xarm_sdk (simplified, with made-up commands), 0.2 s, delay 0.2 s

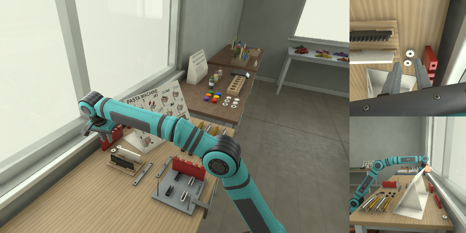R 952 4 113, 0 -21 -98, 98 20 -4, 25. Base. Camera 358 576 740, 34 -78 -53, -90 -43 6
arm.set_servo_cartesian([952.0, 3.6, 112.7, -177.4, 11.8, 102.0])
arm.set_gripper_position(192)
base.move(0.0, 0.0, 0.0)

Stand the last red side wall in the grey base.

arm.set_servo_cartesian([1009.8, -73.2, 110.2, -179.7, 14.6, 90.6])
